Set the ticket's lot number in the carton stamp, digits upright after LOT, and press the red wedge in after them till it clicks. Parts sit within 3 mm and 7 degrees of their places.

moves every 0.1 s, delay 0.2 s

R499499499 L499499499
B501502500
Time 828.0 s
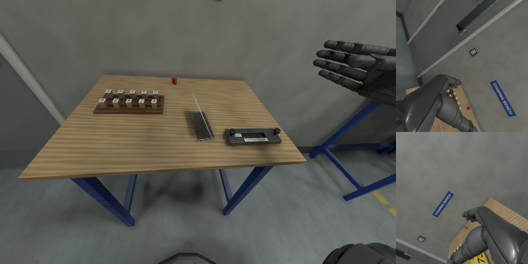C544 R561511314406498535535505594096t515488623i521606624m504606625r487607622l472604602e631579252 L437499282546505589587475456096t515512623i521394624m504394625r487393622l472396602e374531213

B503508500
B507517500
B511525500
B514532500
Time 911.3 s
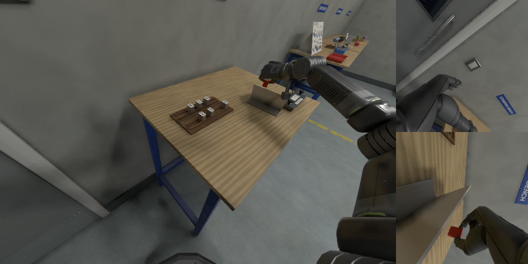C544 R596566414541561568415499553009t516530624i517562625m507545563r490543556l478542551e614545296 L437500282546505589587475456096t515512623i521394624m504394625r487393622l472396602e374531212

R557498489500513500500
R551499490500511500500
R543499493500508499500
R535500494500505500500e503497498
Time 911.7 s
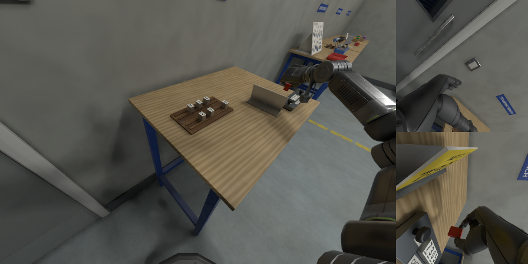C544 R621566410553561559426499567009t516530624i517562625m507545563r490543556l478542551e619546290 L437499282546505589587475456096t515512623i521394624m504394625r487393622l472396602e373531212

R522502498
R511503501
R503503503500500499500
R500501502
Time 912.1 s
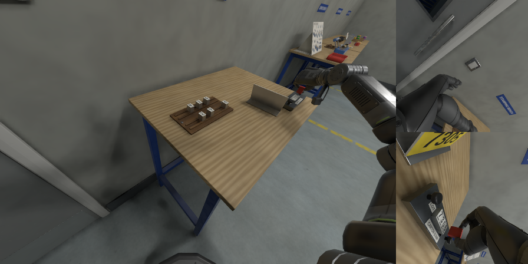C544 R636567408557561554432499573009t516530624i517562625m507545563r490543556l478542551e620546289 L437500282546505589587475456096t515512623i521394624m504394625r487393622l472396602e373531212

hold
hold
hold
hold
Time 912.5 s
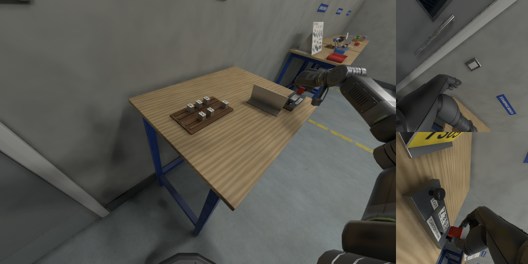C544 R637569409558561554431500573009t516530624i517562625m507545563r490543556l478542551e619546290 L437500282546505589587475456096t515512623i521394624m504394625r487393622l472396602e373531212

hold
Rt504522492
hold
hold
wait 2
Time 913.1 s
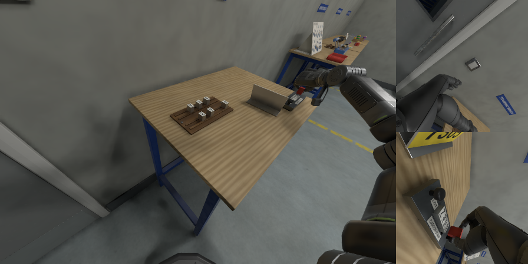C544 R637569409558561554432500573009t517530624i517562625m507545563r490543556l478542551e619546290 L437500282546505589587475456096t515512623i521394624m504394625r487393622l472396602e373531212

R499498499
hold
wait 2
R500500499500499499500
R501502499
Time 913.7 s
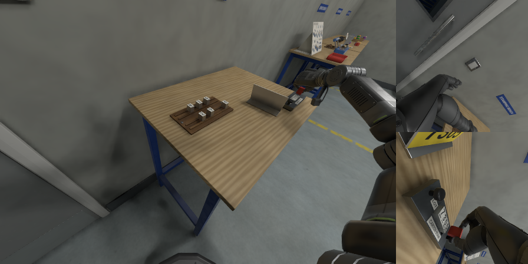C544 R637569409558561554432500573009t517530624i517562625m507545563r490543556l478542551e619546290 L437500282546505589587475456096t515512623i521394624m504394625r487393622l472396602e373531212

R500503499
R499504498
R499504498
R500504498
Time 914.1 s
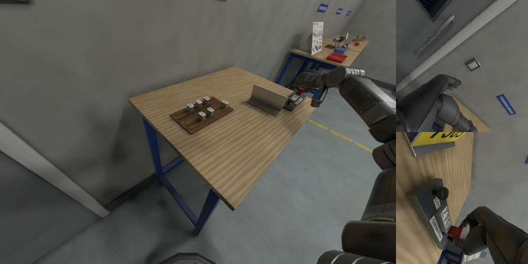C544 R637570409558561555431501572009t517530624i517562625m507545563r490543556l478542551e619546290 L437500282546505589587475456096t515512623i521394624m504394625r487393622l472396602e373531212

R500504498
R499505498
R499505499
R499504499
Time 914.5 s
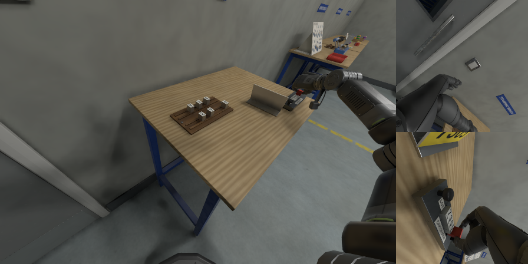C544 R637573409558561555431501572009t517530624i517562625m507545563r490543556l478542551e620547290 L437500282546505589587475456096t515512623i521394624m504394625r487393622l472396602e373531212

R499503499
R499502499
R499502499
hold
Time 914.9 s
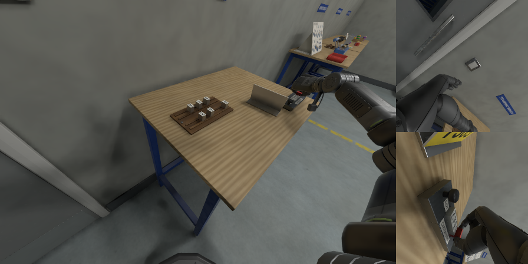C544 R637575409558561555431501572009t517530624i517562625m507545563r490543556l478542551e620548289 L437500282546505589587475456096t515512623i521394624m504394625r487393622l472396602e373531212

hold
R499498499
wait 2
R499499499t501511497i501489497
Rt500501500i500499500
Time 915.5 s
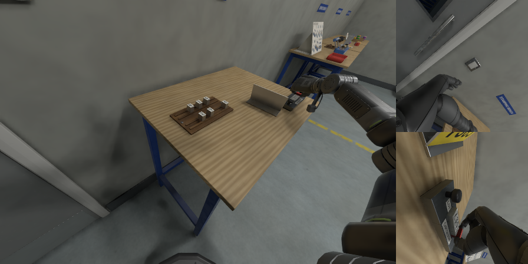C544 R637576409558561555431501572009t517530624i517562625m507545563r490543556l478542551e620548290 L437500282546505589587475456096t515512623i521394624m504394625r487393622l472396602e373531212

Rt500499500i500501500
R499497498t500499500i500501500
Rt500499500i500502500
R500496499t501498500i500503500
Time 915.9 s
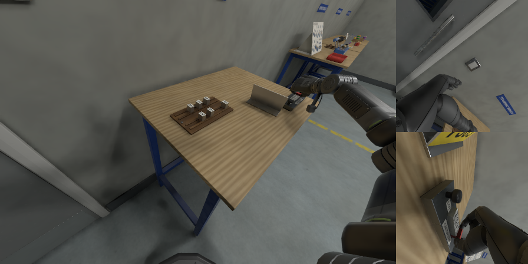C544 R637576409558561555431501572012t516528624i516564626m507545563r490543556l478542551e620548290 L437500282546505589587475456096t515512623i521394624m504394625r487393622l472396602e373531212

R500493499t500494500i500507500m500499504r500498504l501498502
R500490498t499495500i499506500m500499506r500499503l501497503
R502489495m499500507r500498507l500498505
R504489492m499500506r500500504l500499504
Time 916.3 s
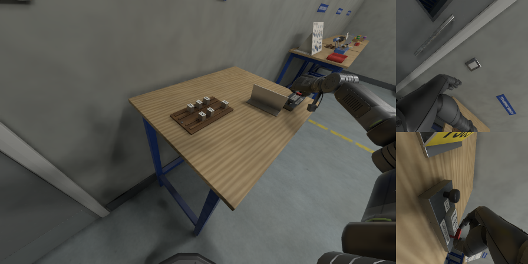C544 R637575409558561555431501572017t517524624i516569626m507544565r490542558l479541552e620548290 L437500282546505589587475456096t515512623i521394624m504394625r487393622l472396602e373531212

R506491489m500500505r500500504
R507494487m500499504r500500502l501500502
R507499489m500500502r500500502
R504503493m500500501r500500502l500500502
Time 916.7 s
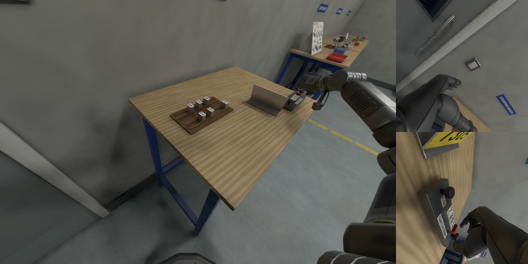C544 R639571406558561555431501572021t516522624i516571626m506544572r490541563l478539557e621548288 L437500282546505589587475456096t515512623i521394624m504394625r487393622l472396602e373531212

R502507495m500500501r500500502l500500502
R500510495r500499501
R500511495499500500500r500499501
R502514495i501499500
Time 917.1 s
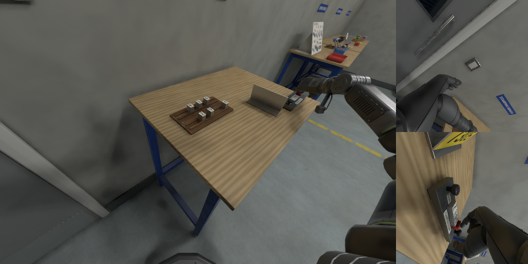C544 R641573404558560555431500572021t516522624i515572626m506543574r490541565l479539559e623549285 L437500282546505589587475456096t515512623i521394624m504394625r487393622l472396602e373531213

R503517495
R502519496i502496500
R502520497
Ri503493499
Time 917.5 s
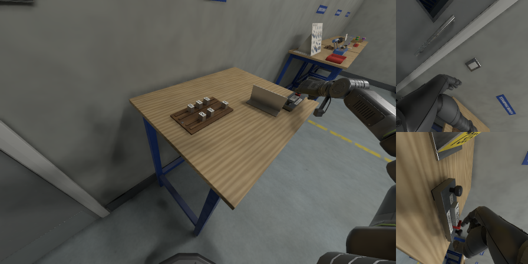C544 R641574403557559557431497572023t516522624i513576626m506543574r490540566l479539559e625550284 L437500282546505589587475456096t515512623i521394624m504394625r487393622l472396602e374531214

Ri503491499
Ri503490499
Ri504489499
Ri504488499
Ri504487499
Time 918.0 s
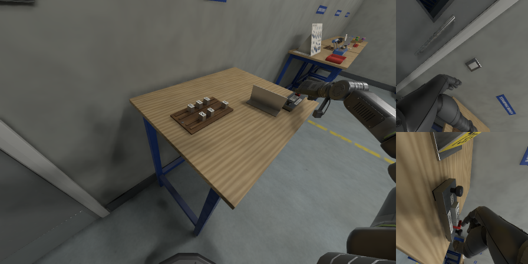C544 R641574403557558558431495572023t516522624i513576626m506543574r490540566l479539559e626550283 L437500282546505589587475456096t515512623i521394624m504394625r487393622l472396602e374531214

R501516498t499493500i504495499
R501510499t500487500i505502500
R500503499i505503500
R499496500t500493500i506504500
R498488500i506504501
R497479500i505505501
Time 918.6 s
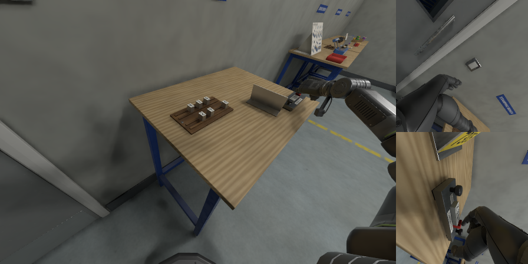C544 R641574402557560556431498573035t515511625i514578625m506543574r490540566l479539559e625550283 L437500282546505589587475456096t515512623i521394624m504394625r487393622l472396602e374531213

R497469498i501504500
R497460495i497503500
R492460486i496501500
R483467473501500499500i496501500
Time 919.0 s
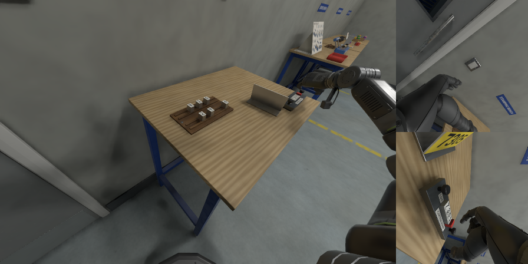C544 R640565402558561554431501572039t515509625i519583626m506543574r490540566l479539559e624548284 L437499282546505589587475456096t515512623i521394624m504394625r487393622l472396602e373531212

R477476462502501498500
R474480457
R477478463502501499500
R484473474
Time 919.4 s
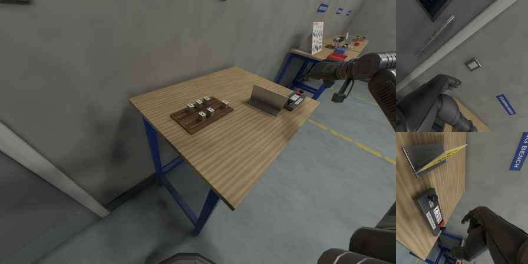C544 R634553391559559555431501573040t515509625i515584626m506543574r490540566l479539559e627549278 L437499282546505589587475456096t515512623i521394624m504394625r487393622l472396602e373531212

R491471485501500500500
R496475493
R498483498
R499491499
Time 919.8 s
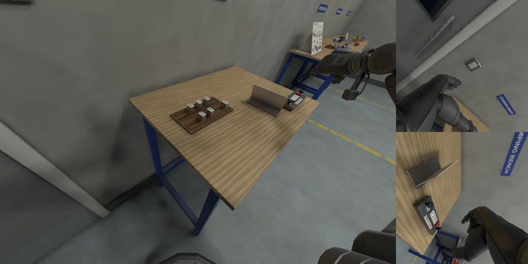C544 R628543382559558556432500573040t515509625i515585626m506543574r490540566l479539559e630550273 L437499282546505589587475456096t515512623i521394624m504394625r487393622l472396602e373531213

hold
hold
R499499499501500499500
hold
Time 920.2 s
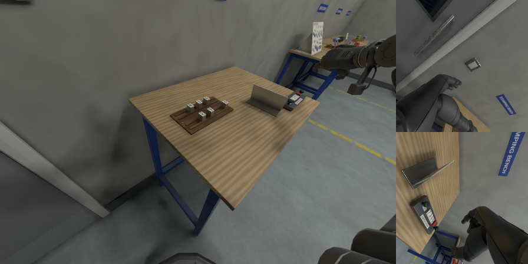C544 R628540382559558556432500573040t515509625i515585626m506543574r490540566l479539559e629550274 L437499282546505589587475456096t515512623i521394624m504394625r487393622l472396602e373531213

hold
hold
hold
hold
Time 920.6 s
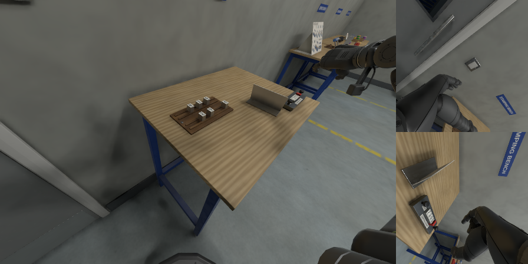C544 R628540382560557556432500573040t515509625i515585626m506543574r490540566l479539559e629550274 L437499282546505589587475456096t515512623i521394624m504394625r487393622l472396602e373531213

R499499499
hold
hold
hold
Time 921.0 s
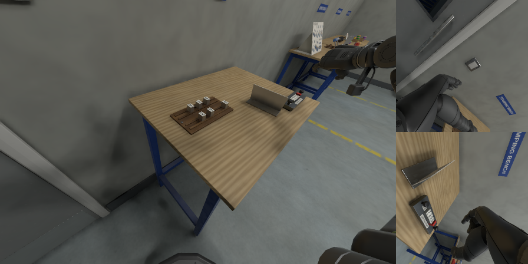C544 R628540382560557556432500573040t515509625i515585626m506543574r490540566l479539559e629550274 L437500282546505589587475456096t515512623i521394624m504394625r487393622l472396602e373531213

hold
hold
hold
hold
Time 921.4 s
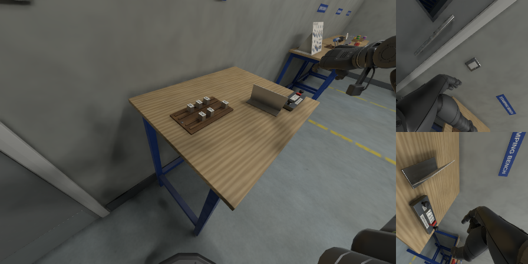C544 R628540382560557556432500573040t515509625i515585626m506543574r490540566l479539559e629550274 L437500282546505589587475456096t515512623i521394624m504394625r487393622l472396602e373531213

done
